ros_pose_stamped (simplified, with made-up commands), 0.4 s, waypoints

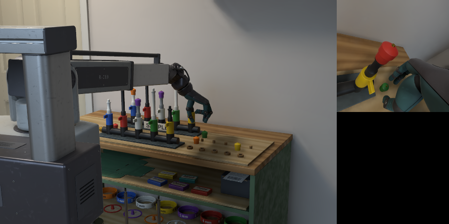R 816 -210 928, 0 0 -100, 51 -86 0, 37, tips 15 21 121, 23 73 123, 6 73 123, -9 31 78, -18 32 70. Base. Camera -927 -699 1384, 92 33 -23, 33 -94 -1
pose: {position: {x: 0.8159, y: -0.2104, z: 0.9278}, orientation: {x: -0.964, y: -0.265, z: 0.001, w: 0.002}}
gripper: {position: 0.0371}
thumb: {thumb_x: 0.0152, thumb_y: 0.0213, thumb_z: 0.1215}
index: {index_x: 0.0232, index_y: 0.0734, index_z: 0.1233}
middle: {middle_x: 0.0059, middle_y: 0.0734, middle_z: 0.1232}
ring: {ring_x: -0.0087, ring_y: 0.0313, ring_z: 0.0781}
little: {little_x: -0.0183, little_y: 0.0324, little_z: 0.0702}
base: {forward: 0.0000, left: 0.0000, turn_left: 0.000}

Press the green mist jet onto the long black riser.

pose: {position: {x: 0.8236, y: -0.2348, z: 0.9017}, orientation: {x: -0.965, y: -0.262, z: -0.002, w: 0.001}}
gripper: {position: 0.0370}
thumb: {thumb_x: 0.0153, thumb_y: 0.0213, thumb_z: 0.1215}
index: {index_x: 0.0231, index_y: 0.0739, index_z: 0.1227}
middle: {middle_x: 0.0059, middle_y: 0.0730, middle_z: 0.1222}
ring: {ring_x: -0.0087, ring_y: 0.0311, ring_z: 0.0774}
little: {little_x: -0.0179, little_y: 0.0325, little_z: 0.0713}
base: {forward: 0.0007, left: 0.0001, turn_left: 0.000}
